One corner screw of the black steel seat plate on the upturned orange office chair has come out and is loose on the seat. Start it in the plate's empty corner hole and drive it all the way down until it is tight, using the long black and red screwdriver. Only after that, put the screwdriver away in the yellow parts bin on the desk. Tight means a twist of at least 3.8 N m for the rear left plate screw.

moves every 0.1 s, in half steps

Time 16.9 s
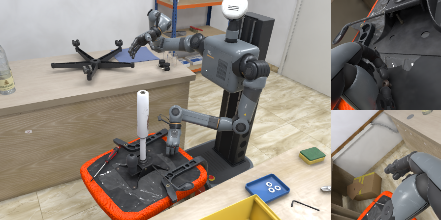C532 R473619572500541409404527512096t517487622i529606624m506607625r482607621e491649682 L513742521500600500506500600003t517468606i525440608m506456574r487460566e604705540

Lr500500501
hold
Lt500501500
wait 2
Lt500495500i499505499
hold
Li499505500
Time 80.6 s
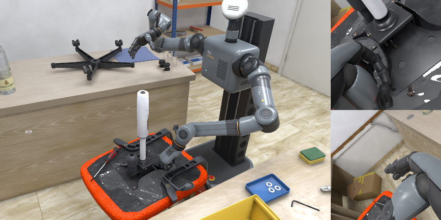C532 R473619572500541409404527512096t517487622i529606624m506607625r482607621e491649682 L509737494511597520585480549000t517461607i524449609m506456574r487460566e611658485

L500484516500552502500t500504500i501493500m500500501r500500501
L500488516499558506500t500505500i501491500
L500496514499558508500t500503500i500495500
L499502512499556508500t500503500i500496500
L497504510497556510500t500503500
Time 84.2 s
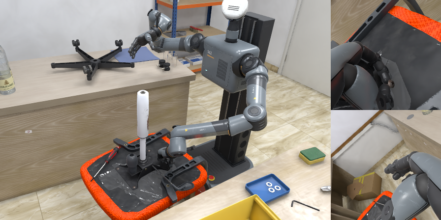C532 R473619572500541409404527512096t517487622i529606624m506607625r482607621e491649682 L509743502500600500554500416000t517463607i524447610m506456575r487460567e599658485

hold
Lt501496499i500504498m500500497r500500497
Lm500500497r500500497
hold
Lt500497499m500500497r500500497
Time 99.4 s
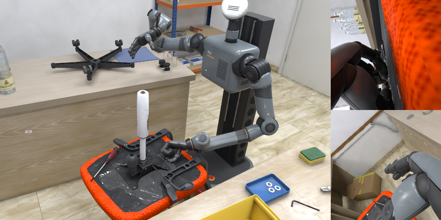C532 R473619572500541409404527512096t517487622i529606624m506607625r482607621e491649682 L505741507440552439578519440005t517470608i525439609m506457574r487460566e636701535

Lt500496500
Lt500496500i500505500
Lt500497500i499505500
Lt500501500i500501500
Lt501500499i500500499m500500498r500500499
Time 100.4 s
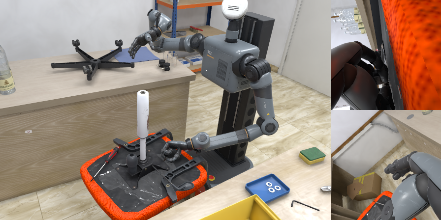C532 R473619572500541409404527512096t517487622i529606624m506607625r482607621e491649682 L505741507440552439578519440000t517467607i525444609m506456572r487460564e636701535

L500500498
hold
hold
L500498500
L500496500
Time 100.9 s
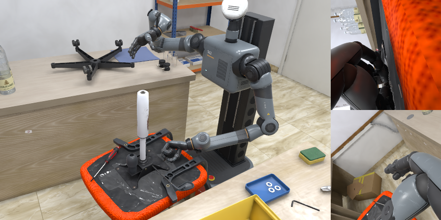C532 R473619572500541409404527512096t517487622i529606624m506607625r482607621e491649682 L505740507440552439578519440000t517466607i525444609m506456571r487460564e636700534

L500494500
L500492500
L500492500
L500492500
hold
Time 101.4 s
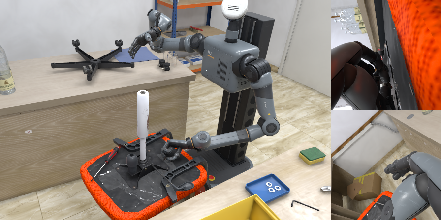C532 R473619572500541409404527512096t517487622i529606624m506607625r482607621e491649682 L505738507440552439578519440000t517466607i525445608m506456571r487460564e637700532

hold
hold
L500498496510490497500
L501494492521478496500
L501494490523474495500
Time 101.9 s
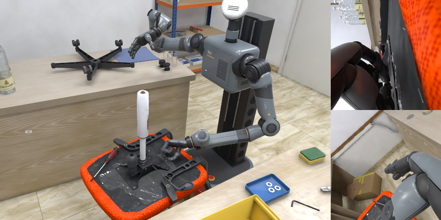C532 R473619572500541409404527512096t517487622i529606623m506607625r482607621e491649682 L506738506447559439584523451000t517466607i525445608m506456571r487460564e637699531

L499494492525476495500
L499494490525476495500e489492475
L501494488523476493500e488494479
L501494488523476493500e487500488
L499494490525476495500e487502494
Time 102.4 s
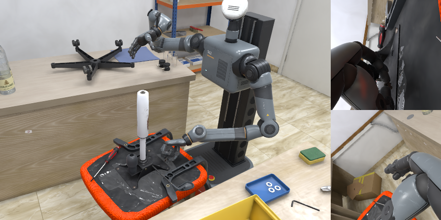C532 R473619572500541409404527512096t517487622i529606623m506607625r482607621e491649682 L507737504464575444593527476000t517466607i525445608m506456571r487460564e634698526

L499494490525476495500
L499494488523476495500
L501496488523476493500
L501496488525476493500
L499496488525476495500
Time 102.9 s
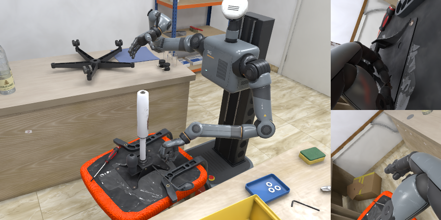C532 R473619572500541409404527512096t517487622i529606624m506607625r482607621e491649682 L507737501480588457597524504000t517466607i525445608m506456571r487460564e629699526

L501498488523476495500
L502496486523476495500
L500496486525474493500
L500498486525476493500
L502498486523476495500
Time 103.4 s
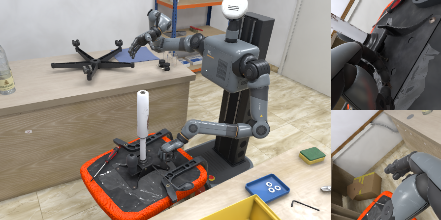C532 R472619572500541409404527512096t517487622i529606624m506607625r482607621e491649682 L508737498492597475594515530000t517466607i525445608m506456571r487460564e623701527

L502498486523476495500
L504498486525476493500
L502498486525476493500
L502500486523476495500
L504500486523476495500
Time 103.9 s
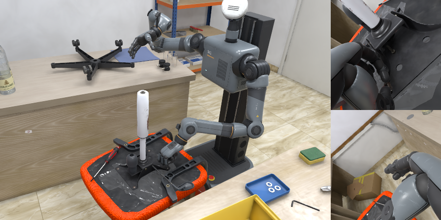C532 R472619572500541409404527512096t517487622i529606624m506607625r482607621e491649682 L509737495500600497585501552000t517466607i525445608m506456571r487460564e616702529

L504500484523476495500
L504500484525476493500
L502500486523478495500
L501500492513486495500
L500498498504494498500
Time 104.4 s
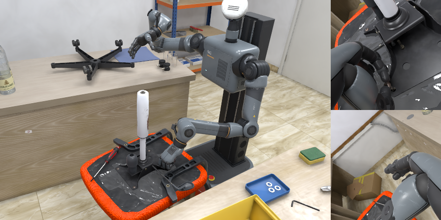C532 R472619572500541409404527512096t517487622i529606624m506607625r482607621e491649682 L510737492504599516574487565000t517466607i525445608m506456571r487460564e610702530

L500498500
hold
hold
L502504502
L504508502
L502510502
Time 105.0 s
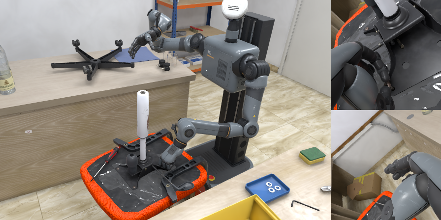C532 R472619572500541409404527512096t517487622i529606624m506607625r482607621e491649682 L510738493503599516574487566000t517466607i525445608m506456571r487460564e610703530

L500510500
hold
hold
hold
L500502500
L500504500
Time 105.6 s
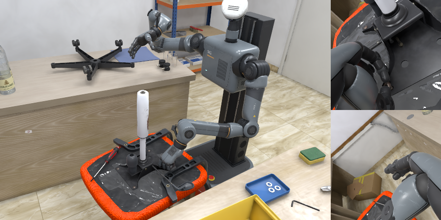C532 R473619572500541409404527512096t517487622i529606623m506607625r482607621e491649682 L510739493503599516574487566000t517466607i525445608m506456571r487460564e610703530

L500506502
L500506502
L500506500
L500506500
hold
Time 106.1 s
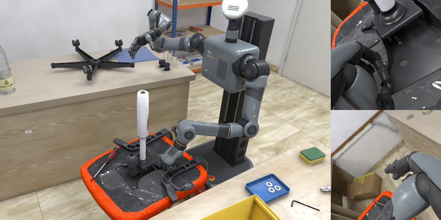C532 R473619572500541409404527512096t517487622i529606624m506607625r482607621e491649682 L510740493503599515574488566000t517466608i525445609m506456571r487460564e610703531

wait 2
Lt500496498i500502499m500500499r500499499
L500504500500504498500i500503499m500500497r500499498
L500504500500516498500r500500497
L500504500500530498500m500500497r500500497
L500504502502536498500t500495498m500499498r500499498
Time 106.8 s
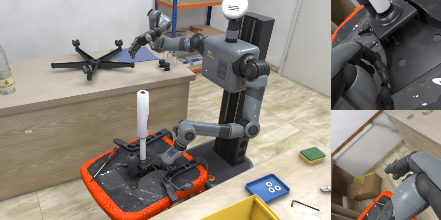C532 R473619573500541409404527512096t517487622i529606624m506607625r482607621e491649682 L510740493504599514581488557000t517466608i525446609m506456568r487459561e611702528

L498506502502538498500
L498506500500538498500
L500504500500538498500
L500504500502538498500
L500504500502536498500
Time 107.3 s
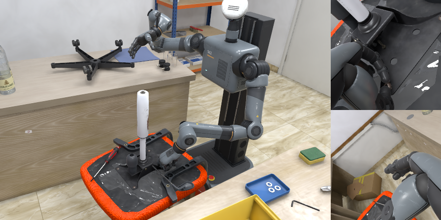C532 R473619573500541409404527512096t517487622i529606623m506607625r482607621e491649682 L509740493509599512595488530000t517466608i525445609m506455567r487458560e612699520

L502504500500522500500
L502504500500508500500
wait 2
Lt501496498m500500499r500500499
hold
L502502500t501497499i500502500
L502500500m500500501r500500501
L502498500m500501502
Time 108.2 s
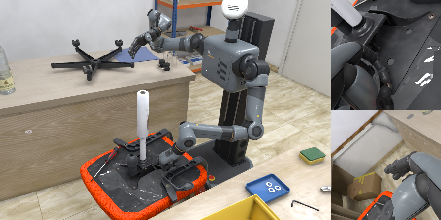C532 R473619572500541409404527512096t517487622i529606624m506607625r482607621e491649682 L509740493511599511598488517000t517466608i525445609m506455566r487458559e612697518

L502496500m500501503r500501502
Lt501498498r500501502
Li500502499
Lm500500501
Lr500500501
Lm500500501
Lt501496498i500503499m500500501r500500501
L500498500i500504498r500500501
L500500500t501497498i500503499m500500501
L502502500t500499499i500501499m500500499
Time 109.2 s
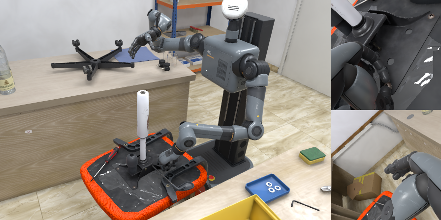C532 R473619572500541409404527512096t517487622i529606624m506607625r482607621e491649682 L509740493511599511598487517000t517466608i525445609m506457570r487459563e612697518

Lt500501500i500499500m500500499r500500499
Lt500502500i500498500
Lt500503500i500498500
Lt500503500i500497500
Lt500505500i501493500m500500501r500500501
Li501491501m500500503r500500503
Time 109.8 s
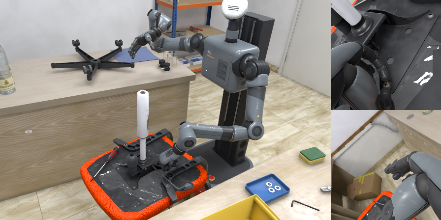C532 R473619572500541409404527512096t517487622i529606624m506607625r482607621e491649682 L510741493511599511598487516004t517469608i525441608m506457570r487459562e612697518

Li500494501m500500504r500501504
Li500498500m500500504
L498496500t500503500i500498500
L498488500t501508500i501493500r500500501
L500476500t500510501i501490500
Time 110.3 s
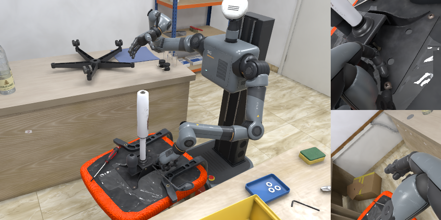C532 R473619572500541409404527512096t517487622i529606624m506607625r482607621e491649682 L509739493511599511598487516013t517475608i526433609m506457574r487460566e612697518

L502462504t500508501
L501450510t500504500
L500444514i500499500
L502448514
L501468508
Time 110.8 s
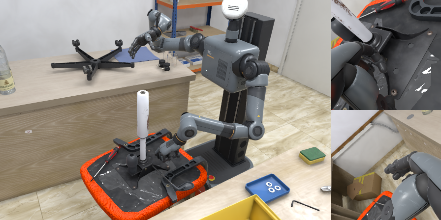C532 R472619572500541409404527512096t517487622i529606624m506607625r482607621e491649682 L510727496511599511598488516024t517482608i527425609m506457574r487460566e612696516

hold
L500498500
hold
hold
Lt500502503i500497505m500500504
Lt500509511i501487513m500494522
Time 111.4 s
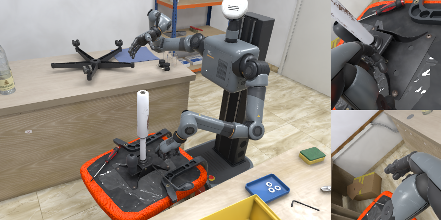C532 R473619572500541409404527512096t517487622i529606624m506607625r482607621e491649682 L510725496511599511598487516025t517483609i527424610m506457575r487460566e611696516

Lt500521514i502476514m500471543
Lt500525510i502474508m500448543
Lt500521504m500448527
Lm500462508
Lt500505499m500482500
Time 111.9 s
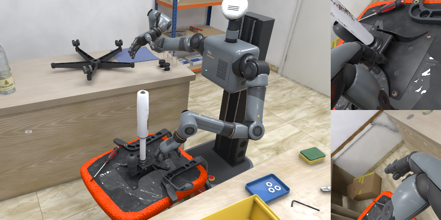C532 R473619572500541409404527512096t517487622i529606624m506607625r482607621e491649682 L510725496511599511598487516095t517511622i529394623m506401625r487460566e611696516

Lm500492499
hold
hold
hold
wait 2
L501478542485506506500t500488502i500504501m500505500
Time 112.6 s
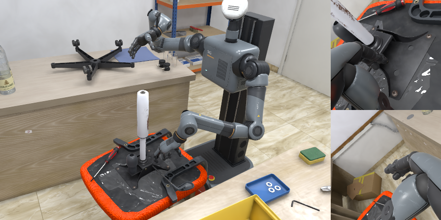C532 R472619572500541409404527512096t517487622i529606624m506607625r482607621e491649682 L510725497511599510598488516095t517513622i529394624m506393624r487460566e611696516

L500458585473514511500t500483502i499510501m500511500
L492450600468516512500t500483501i499511501m500512500
L479454594471518511500t500488500i499512500m500512500
L456462581473518509500t500495500i499511500m500512500
L436470569477520505500t500494500i499511500m500512500
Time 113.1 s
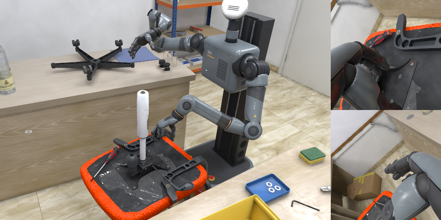C532 R473619572500541409404527512096t517487622i529606624m506607625r482607621e491649682 L503713520500598482600500502064t517493624i527412625m506412624r487460566e611698520

L420474563480520502500t501486499i500503500m500504500r500500499
L413474558480520502500t500497500i500501500m500501500r500500501
L409476552480520502500t500497500i500502500m500502500r500500501
L410482544481520504500t499504500r500500501
L406490527483520504500i500503500
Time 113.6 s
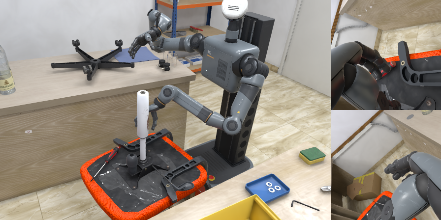C532 R473619572500541409404527513096t517487622i529606624m506607625r482607621e491649682 L478707533494593464599500483053t517487623i527417625m506417624r487460567e586693520

L403500507486518502500
L398508490487518505500t500501500
L398514480489518505500
L402520474491516505500
L408524475491516505500e443450501
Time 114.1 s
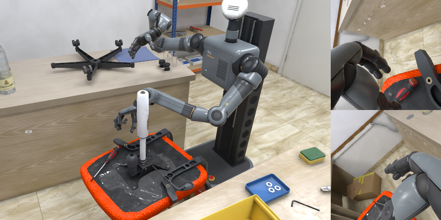C532 R472619572500541409404527513096t517487622i529606624m506607625r482607621e491649682 L454710530487589456595499470053t517488623i527418625m506418624r487460567e567682522

L426542479493514505500e456456499
L448552480495508505500e471474509
L475538489
L492516497502502502500
hold
